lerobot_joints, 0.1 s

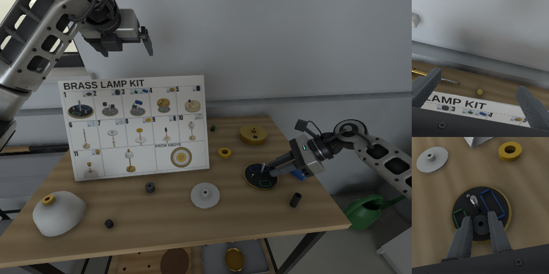R joints 51 39 -49 78 -81 76 -66, 512 -141 841, 1 71 -71, 100 -1 0, 23. L joints 81 40 -43 92 -140 98 41, 608 299 1139, 74 19 -64, 25 -97 0, 110. Torso joints 356. Base. Head 8 38. Camera 126 12 1242, 78 11 -61, 14 -99 0
{"right_j1.pos": 51.0, "right_j2.pos": 39.4, "right_j3.pos": -48.8, "right_j4.pos": 78.1, "right_j5.pos": -81.0, "right_j6.pos": 75.9, "right_j7.pos": -66.2, "right_grip.pos": 21, "left_j1.pos": 81.0, "left_j2.pos": 39.9, "left_j3.pos": -43.1, "left_j4.pos": 91.6, "left_j5.pos": -139.8, "left_j6.pos": 97.6, "left_j7.pos": 41.4, "left_grip.pos": 100, "t1.pos": 355.7, "forward.pos": 0.0, "left.pos": 0.0, "turn_left.pos": 0.0, "pan.pos": 8.3, "tilt.pos": 37.7}

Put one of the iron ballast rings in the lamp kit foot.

{"right_j1.pos": 50.6, "right_j2.pos": 39.2, "right_j3.pos": -48.9, "right_j4.pos": 77.7, "right_j5.pos": -81.1, "right_j6.pos": 75.5, "right_j7.pos": -66.8, "right_grip.pos": 14, "left_j1.pos": 81.0, "left_j2.pos": 39.9, "left_j3.pos": -43.1, "left_j4.pos": 91.6, "left_j5.pos": -139.8, "left_j6.pos": 97.6, "left_j7.pos": 41.4, "left_grip.pos": 100, "t1.pos": 355.7, "forward.pos": 0.0, "left.pos": 0.0, "turn_left.pos": 0.0, "pan.pos": 8.2, "tilt.pos": 37.6}
